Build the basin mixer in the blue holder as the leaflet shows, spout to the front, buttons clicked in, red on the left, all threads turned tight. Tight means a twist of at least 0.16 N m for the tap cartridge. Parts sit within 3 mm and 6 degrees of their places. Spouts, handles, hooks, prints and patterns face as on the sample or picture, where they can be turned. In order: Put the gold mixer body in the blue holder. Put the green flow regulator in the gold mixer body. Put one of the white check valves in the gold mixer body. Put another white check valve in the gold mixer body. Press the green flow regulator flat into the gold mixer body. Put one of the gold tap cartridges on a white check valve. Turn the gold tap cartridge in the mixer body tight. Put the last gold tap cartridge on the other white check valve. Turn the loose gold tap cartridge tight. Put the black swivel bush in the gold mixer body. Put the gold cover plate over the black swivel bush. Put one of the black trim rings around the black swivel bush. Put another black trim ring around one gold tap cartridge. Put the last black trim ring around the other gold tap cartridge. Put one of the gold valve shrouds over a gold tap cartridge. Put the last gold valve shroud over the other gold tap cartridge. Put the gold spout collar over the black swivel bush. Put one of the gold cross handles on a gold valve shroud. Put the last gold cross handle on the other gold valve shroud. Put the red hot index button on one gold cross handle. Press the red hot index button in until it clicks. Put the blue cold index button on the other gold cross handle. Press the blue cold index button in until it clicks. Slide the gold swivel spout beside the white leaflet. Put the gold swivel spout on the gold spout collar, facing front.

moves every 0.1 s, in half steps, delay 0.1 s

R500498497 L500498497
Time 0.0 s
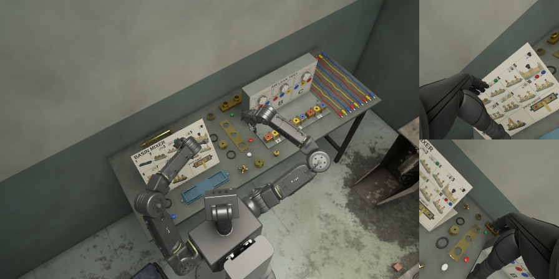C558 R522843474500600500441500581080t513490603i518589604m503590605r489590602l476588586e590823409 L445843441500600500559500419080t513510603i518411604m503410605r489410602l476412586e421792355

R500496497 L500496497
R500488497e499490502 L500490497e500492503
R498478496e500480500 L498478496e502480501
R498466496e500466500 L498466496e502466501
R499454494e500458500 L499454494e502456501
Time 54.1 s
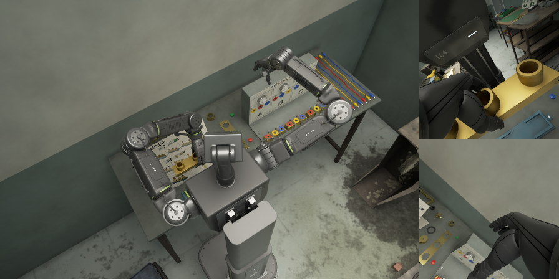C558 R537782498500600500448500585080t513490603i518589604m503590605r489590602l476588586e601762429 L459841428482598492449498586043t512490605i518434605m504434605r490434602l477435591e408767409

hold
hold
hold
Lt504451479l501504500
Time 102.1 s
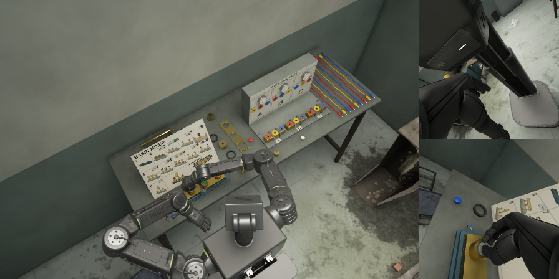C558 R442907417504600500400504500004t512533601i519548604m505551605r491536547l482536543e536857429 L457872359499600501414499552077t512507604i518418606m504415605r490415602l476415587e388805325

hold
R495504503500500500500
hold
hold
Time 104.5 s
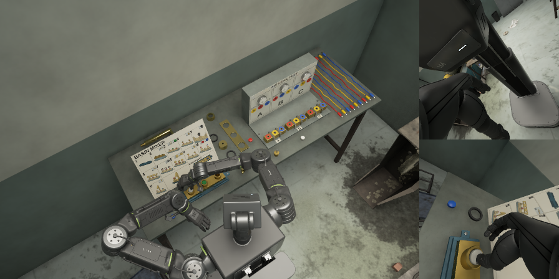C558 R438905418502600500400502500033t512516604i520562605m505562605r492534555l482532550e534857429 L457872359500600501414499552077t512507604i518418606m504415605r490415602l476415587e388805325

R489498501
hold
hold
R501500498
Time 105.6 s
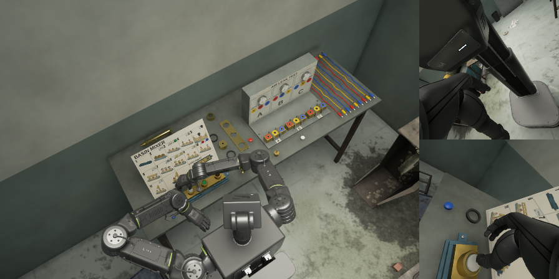C558 R435905418500600500400500500033t512516604i520562605m505562605r492534555l482532550e533858429 L457873359500600501414499552077t512507604i518418606m504415605r490415602l476415587e388805325

R501510498
R500512500
R500514500
R500514500
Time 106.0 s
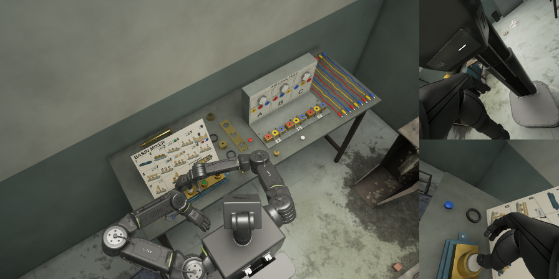C558 R435906418500600500400500500033t512517604i520562605m505562605r492534555l482532550e532858428 L457872359500600501414499552077t512507604i518418606m504415605r490415602l476415587e388805325

R500514500
R500514500t501498501
hold
R502512501
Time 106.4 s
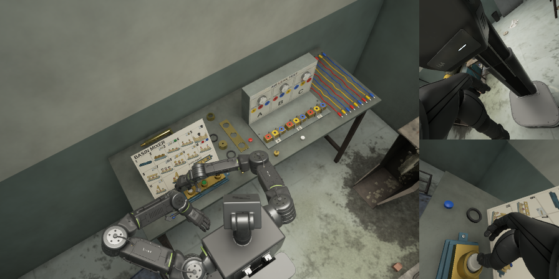C558 R435907418500600500400500500031t512518604i520562605m505562605r492534555l482532550e532858428 L457873359500600501414499552077t512507604i518418606m504415605r490415602l476415587e388805325

Rt501497501
hold
hold
R503502500t501497501
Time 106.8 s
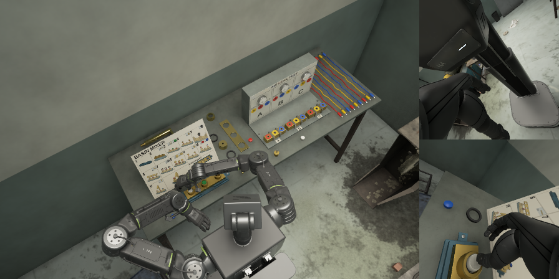C558 R434907419501600500400501500032t513517604i520562605m505562605r492534555l482532550e531858428 L457873359500600501414499552077t512507604i518418606m504415605r490415602l476415587e388805325

R504494498
R508492496
R514492496
R514494496t499500499
Rt499501499
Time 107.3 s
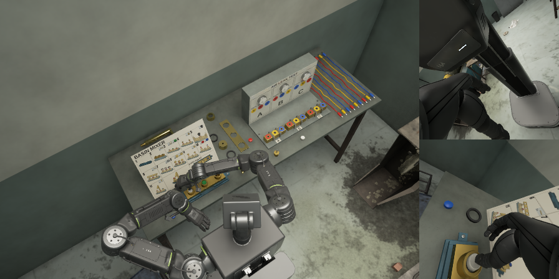C558 R435907418500600500400500500034t514515605i520562605m505562605r492534555l482532550e533858428 L456873359500600501414499552077t512507604i518418606m504415605r490415602l476415587e388805325

hold
hold
hold
R501504498
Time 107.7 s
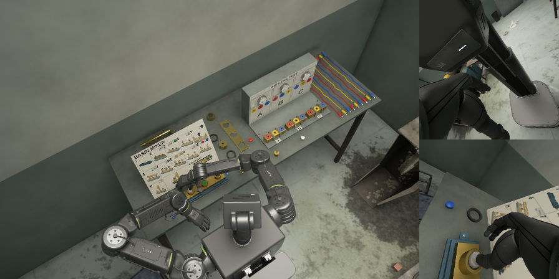C558 R436906418500600500400500500033t513516604i520562605m505562605r492534555l482532550e533858428 L457872359500600501414499552077t512507604i518418606m504415605r490415602l476415587e388805325

R504508498
R504512498
R503514500
R501518498
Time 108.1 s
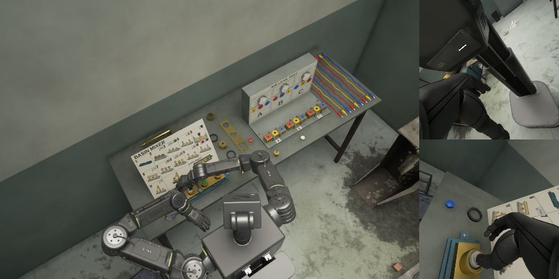C558 R436907418500600500400500500033t513516604i520562605m505562605r492534555l482532550e534859428 L457872359500600501414499552077t512507604i518418606m504415605r490415602l476415587e388805325

R501520498
R500520500t500502500
R501524498
Rt501503501
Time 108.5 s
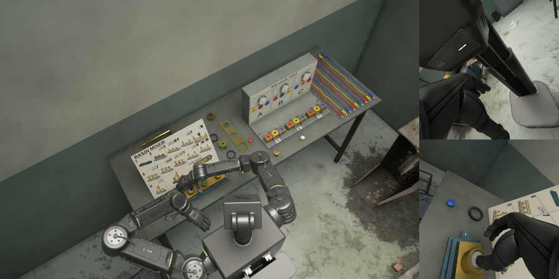C558 R436908418500600500400500500035t512514604i520562605m505562605r492534555l482532550e533859428 L457872359500600501414499552077t512507604i518418606m504415605r490415602l476415587e388805325

Rt501504501
hold
Rt501505500
hold
R503508500t501502500i500503500m500503500
R510492503t501497500i500507500m500507500
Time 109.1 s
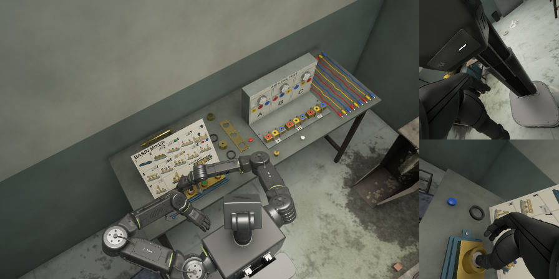C558 R436910418501600500400501500034t512515605i520562605m505562605r492534555l482532550e533860428 L457872359500600501414499552077t512507604i518418606m504415605r490415602l476415587e388805325

R521474509499502502500t501496500m500506500
R552464524500512503500t501495500 L501498498
R585466537500522503500t500496500e586480517
R613480547500530500500
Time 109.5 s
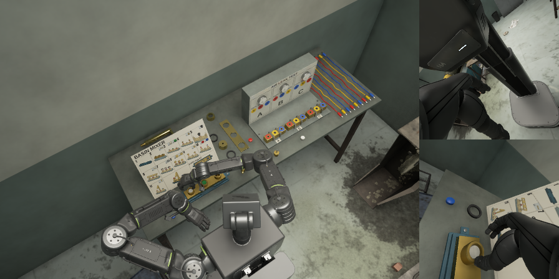C558 R439907420500600500400500502044t513512605i520568605m505569605r492534555l482532550e537859429 L456873359500600501414499552077t512507604i518418606m504415605r490415602l476415587e388805325

R624490553500536500500
R627496556498540499500
R626500557500544500500
R624502556498546499500
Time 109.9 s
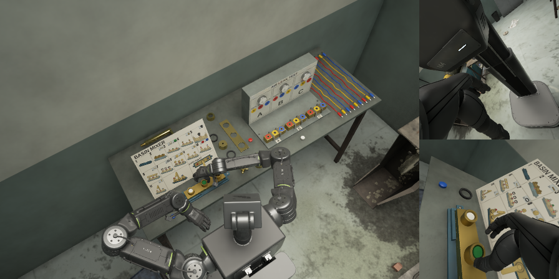C558 R462904430499600500403499525046t513510605i520569605m505569605r492534555l482532550e557856430 L457872359500600501414499552077t512507604i518418606m504415605r490415602l476415587e388804325

R623500555500546500500
R624500553498548499500
R622500552501548498500e595466471
R621502553500548497500
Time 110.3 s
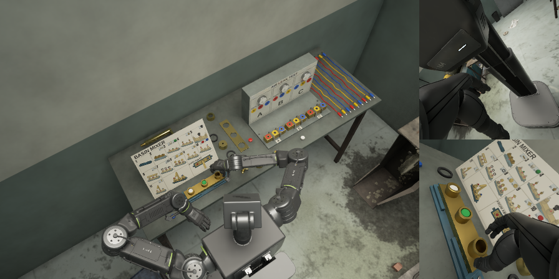C558 R483904440499600499414499551046t513510605i520569605m505569605r492534555l482532550e576853426 L457872359500600501414499552077t512507604i518418606m504415605r490415602l476415587e388804325

R618500554501546498500
R620500555500546500500
R621500553500546500500
R624500553500546500500
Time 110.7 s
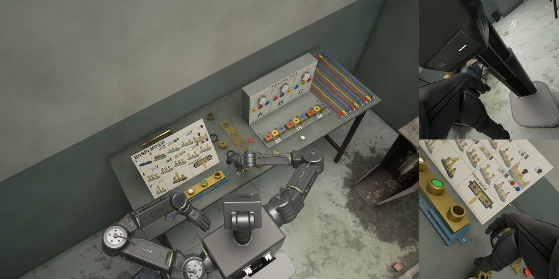C558 R503905449499600500431499573046t513510605i520569605m505569605r492534555l482532550e592847420 L457872359500600501414499552077t512507604i518418606m504415605r490415602l476415587e388805325

R624500553500544500500
R624500553498542499500
R624500556500538497500
R624500556501530498500
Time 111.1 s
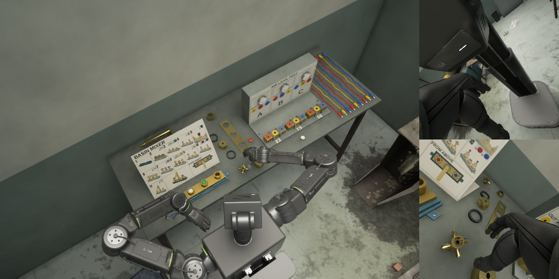C558 R525905459499600499452500588046t513510605i520569605m505569605r492534555l482532550e603839412 L457872359500600501414499552077t512507604i518418606m504415605r490415602l476415587e388805325

R624500556501522498500
R624500553
R623498555500506500500
R623498555
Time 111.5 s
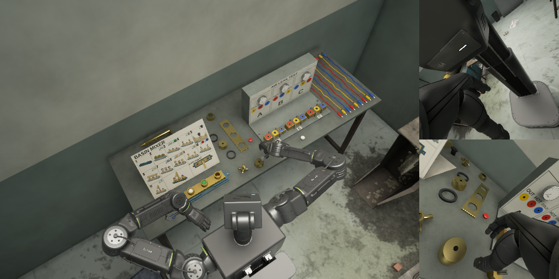C558 R546905469499600499464500593046t513510605i520569605m505569605r492534555l482532550e609831406 L457872359500600501414499552077t512507604i518418606m504415605r490415602l476415587e388805325

R623498555
R624498556
R624498556
R626498554
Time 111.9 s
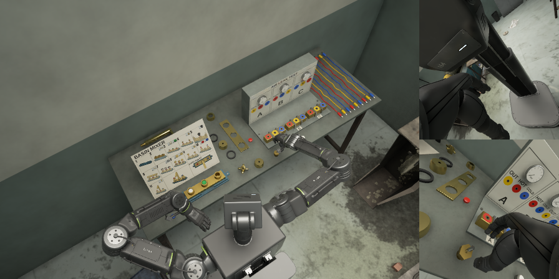C558 R568906479499600499464500593046t513510605i520569605m505569605r492534555l482532550e612827402 L457872359500600501414499552077t512507604i518418606m504415605r490415602l476415587e388805325

R624500553
R624504553
R621510553
R611528550
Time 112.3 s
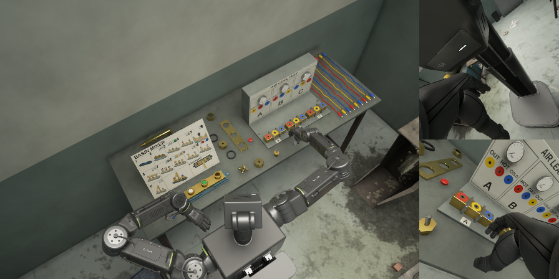C558 R587906488499600499464500593046t513510605i520569605m505569605r492534555l482532550e612827403 L457872359500600501414499552077t512507604i518418606m504415605r490415602l476415587e388805325

R596546543
R563558527
R530558511
R507540501
